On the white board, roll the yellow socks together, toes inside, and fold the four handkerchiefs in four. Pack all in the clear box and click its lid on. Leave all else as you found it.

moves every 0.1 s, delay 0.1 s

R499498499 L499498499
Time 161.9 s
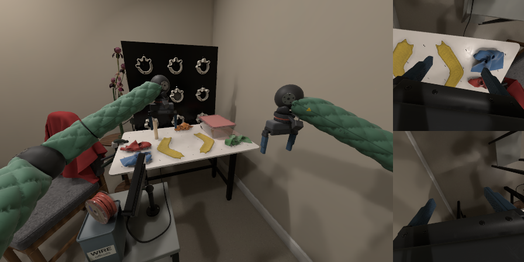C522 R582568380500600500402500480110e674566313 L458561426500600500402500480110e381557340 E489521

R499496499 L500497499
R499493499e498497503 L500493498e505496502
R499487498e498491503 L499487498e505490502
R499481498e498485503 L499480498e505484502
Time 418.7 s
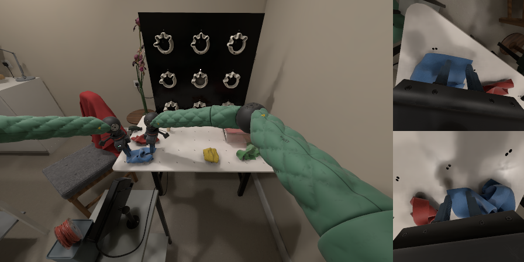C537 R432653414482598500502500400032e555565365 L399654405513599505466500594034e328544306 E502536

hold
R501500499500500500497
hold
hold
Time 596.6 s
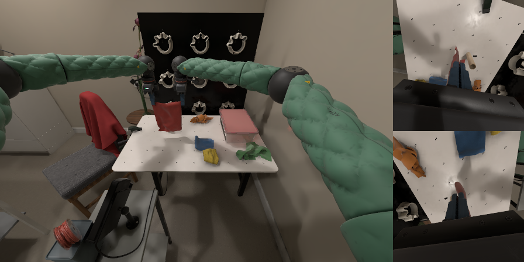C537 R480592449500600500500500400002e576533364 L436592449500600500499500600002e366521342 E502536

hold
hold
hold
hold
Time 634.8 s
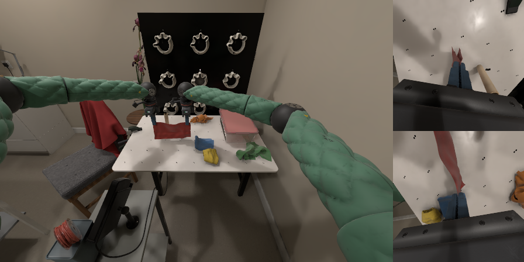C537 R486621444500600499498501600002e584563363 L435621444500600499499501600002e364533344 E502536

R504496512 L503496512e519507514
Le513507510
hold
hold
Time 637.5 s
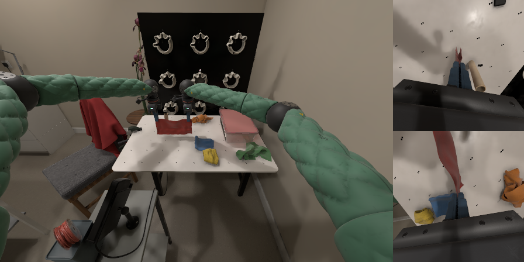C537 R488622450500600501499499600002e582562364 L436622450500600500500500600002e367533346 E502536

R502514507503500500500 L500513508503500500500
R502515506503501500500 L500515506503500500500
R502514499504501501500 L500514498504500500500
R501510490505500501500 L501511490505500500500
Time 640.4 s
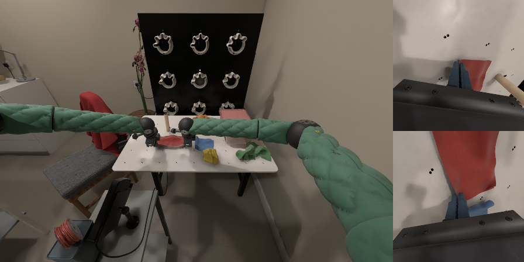C537 R488652424500594534500466594002e604577357 L436651423500594534499466594002e347544331 E502536

hold
R501498493 L501498494
R501498487 L501498487
R501498480 L500498479
R501498475 L500499475e491511492
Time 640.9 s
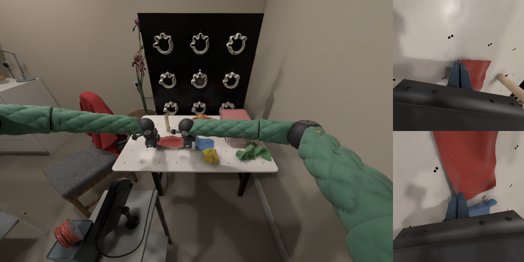C537 R488651419500594534500466594002e605578356 L435651419500594534499466594002e345545329 E502536

R501499474e504508497 L501499474e492517490
R501499477500500500514 L501499476500500501514e493515493
R501500481500500500513 L501499482500500501513e496510496
R501495487500500500521 L501496487500500500528e498502498
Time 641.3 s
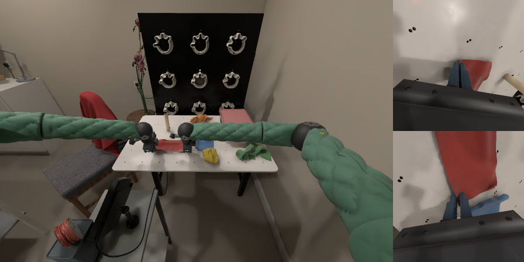C537 R488650410500594534500466594016e608578356 L436650410500594534500466594016e341548325 E502536

R501496490 L500495489
R500494491 L500493491
R500489494 L501488494
R501483496 L501484496
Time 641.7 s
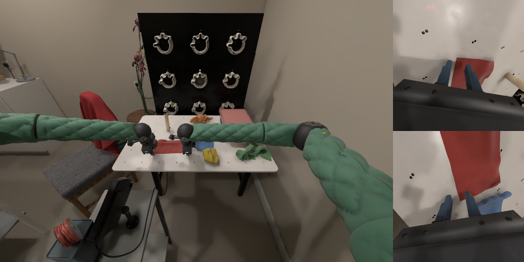C537 R488649407500594534500466594029e609578356 L435648407500594534500466594030e339548322 E502536

R501481498 L501481498
R501481498500499500504 L501481499500501500504
R500485499500493497500 L502485499498508501500e503492503
R500489499500486494504 L504490500497515503503e505491506
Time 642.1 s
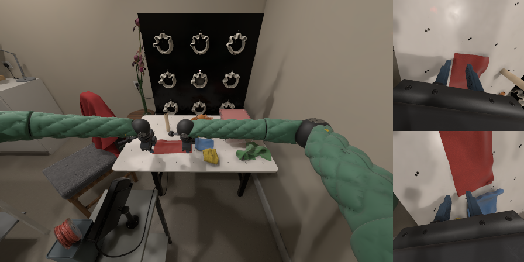C537 R488642407500594534496466594033e609574356 L436642406501594533504467594034e338545321 E502536

R498492500500482493500 L506492503497519503500e507493508
R497493500501481493504 L508493505496520503504
R496495499500482493500 L509494506496519503500
R495492500500481493503 L511492508496520503504
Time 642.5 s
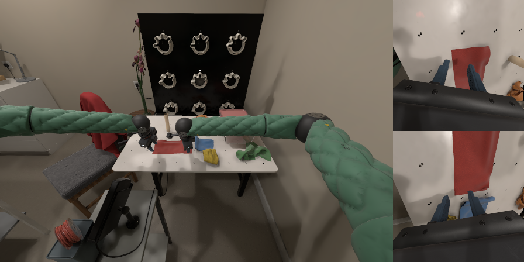C537 R487640407501594535468467589041e608568358 L438640409505596527531472591041e340542323 E502536

R494493500500481493500 L512493509496520503500
R494494500501481493504 L512493510496520503504e519496519
R494494500501482493500 L512495509497519503500
R494495500500482493504 L512495509497519503503
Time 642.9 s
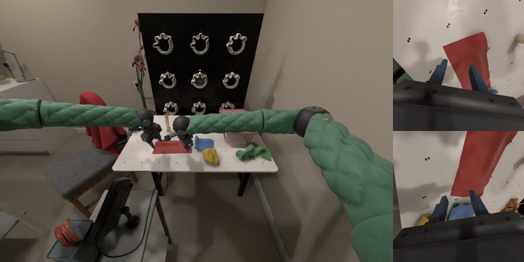C537 R484637407501593536440472575052e605563359 L443637413508598519559480578052e345539328 E502536

R494495499500482493500 L511495509496520503500
R494496499500482493504 L510496509496520503504
R495496500500482494500 L509496507496519503500
R496497500500481493503 L508497505497520503504
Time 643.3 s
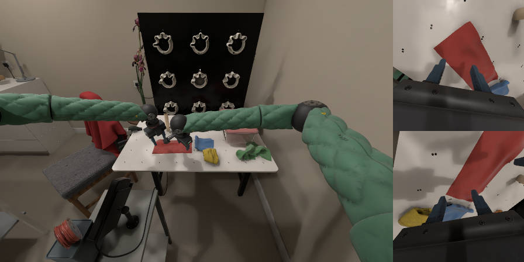C537 R481637408501593536422478559056e602558360 L447637417508599512577486562056e350539333 E502536

R499497499501482493500 L505497503497519503500e517501515
R499497499501483494500 L504498500497518503500
R500498499500489496500 L503498500498511502500
R500499499 L501499499499505501500
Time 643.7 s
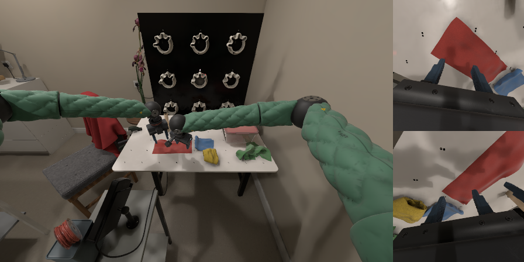C537 R481636408501593536409485540059e600555361 L448637418507600506590491542060e353538336 E502536

hold
hold
hold
hold
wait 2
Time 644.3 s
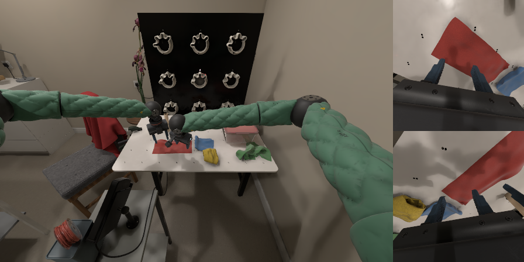C537 R480636408501593536409485540059e600555361 L448637418507600506590491542060e354538337 E502536

L501499499
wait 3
R499499498500493498500 L504500503499506501500
R497500498501486495497 L508502509497513502497
R494501499501483494500 L514505517497516503500
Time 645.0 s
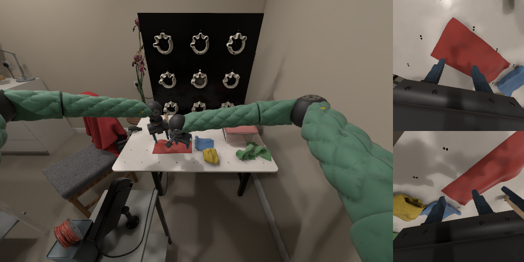C537 R480637408500593537406488531059e599554361 L449637420506600503594493535057e356539339 E502536

R491502499500483494500 L518507523497517503500
R488503499500483494500 L520507524497517503500
R486504500500484494500 L519506522497516503500
R479504503500488496500 L518505519498512502500
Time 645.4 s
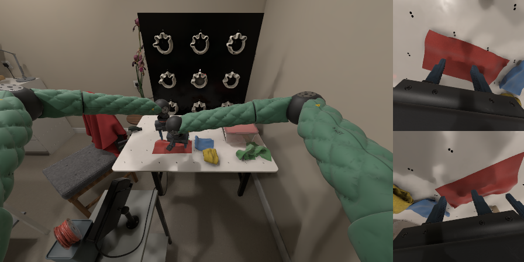C537 R475639408500593537400497508056e594552362 L456641429502600497599498512057e368542348 E502536

R473505506500493498500 L516504516499507501500
R472508508501495498500 L513504512500505501500
R476511507501496498500 L511506508500504501500
R486513504 L507509504e518509510
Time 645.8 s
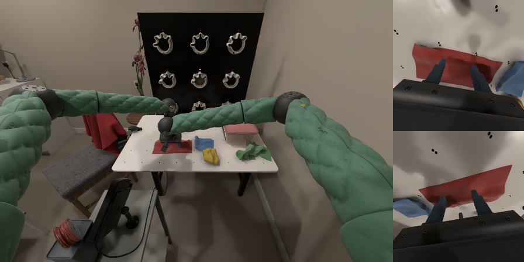C537 R464642411500593537400500499056e583554364 L462644435500600496600500503057e377544353 E502536

R495515501500499500500 L504513501
R502514500 L501513500
R501512499 L501512499
R500506499 L500506499
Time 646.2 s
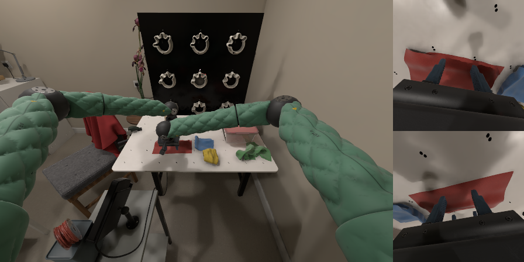C537 R463649411500593537400501498056e580558365 L463650435500600496600500502057e379546354 E502536

hold
hold
R501498498 L501498498
hold
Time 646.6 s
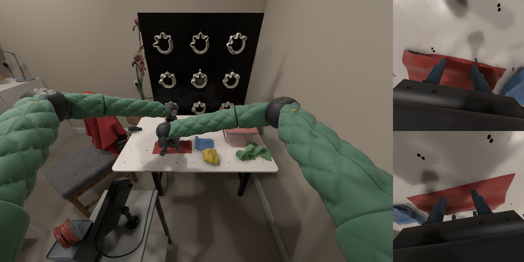C537 R463650411500593537400500498056e580558365 L462650435500600496600500502057e379547354 E502536

hold
R501502499 L501502499
R501506499 L501506499
R501509499 L501509499
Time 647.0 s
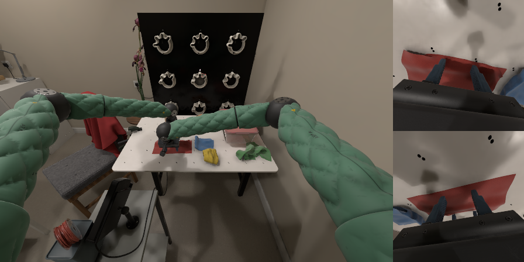C537 R463651411500593537400500498056e580559365 L462652435500600496600500502057e379548354 E502536

R500508499 L501508499
R501504499 L501504499
R501502499500500500497 L501502499500500500497
L501502499500500500508
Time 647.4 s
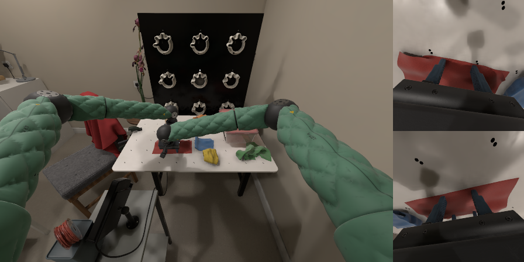C537 R462653412499593538400500498054e580560365 L462654436500600496600500502057e379549355 E502536

R501502500500500500492 L501502499500500500504
L501502499500501500504
hold
L500502498499500500500
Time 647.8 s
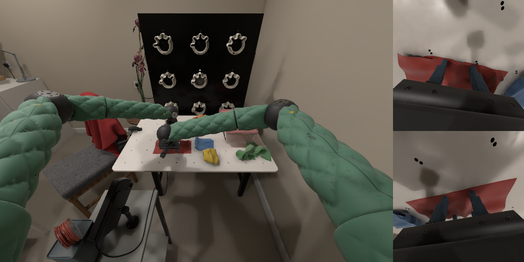C537 R462653412499593538400500498047e579560365 L462654436500600496600500502049e379549355 E502536

R501502499500500500494 L500502498499500500494
hold
R501502499500500500493 L501502498500500500494
hold
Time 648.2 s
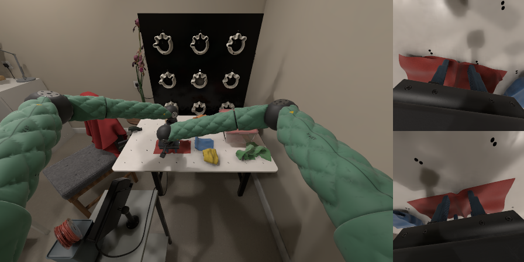C537 R462653412499593538400500498035e579560365 L462654436500600496600500502038e379549355 E502536

L500502498500500500497
hold
R502502499500500500494 L501502498500500500494
hold
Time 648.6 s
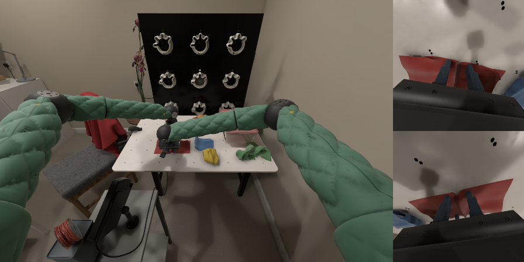C537 R462653412499593538400500498029e579560365 L462654436500600496600500502029e379549355 E502536

R501502499500500500494 L501502499499500500494
hold
R501502499500500500493 L500502498500500500494
hold
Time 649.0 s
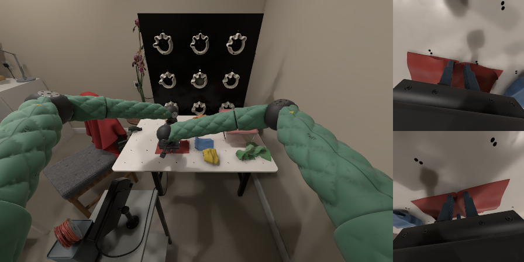C537 R462653412499593538400500498017e579560365 L462654436500600496600500502018e379549355 E502536

R501502499500500500493 L500502498500500500494
hold
R502502499499500500494 L501502498499500500496
hold
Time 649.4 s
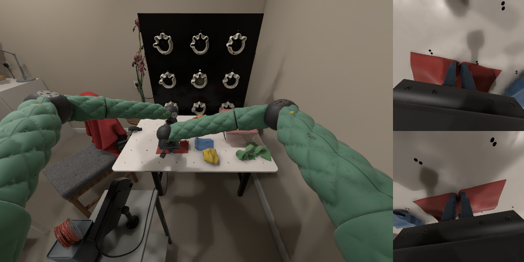C537 R462653412499593538400500498003e580560365 L462654436500600496600500502008e379549355 E502536

R502502499500500500505 L501502499500500500497
hold
L500502498500501500504
hold
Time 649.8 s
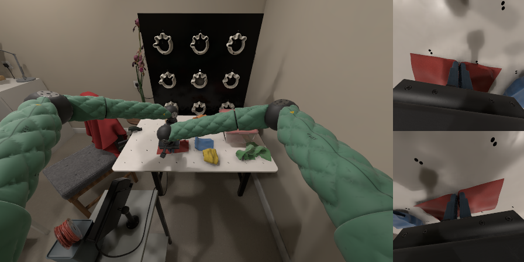C537 R462653412499593538400500498007e580560365 L462654436501600496600500502006e379549355 E502536

R501502499500500499497
hold
hold
R501498499500500500506 L501498499
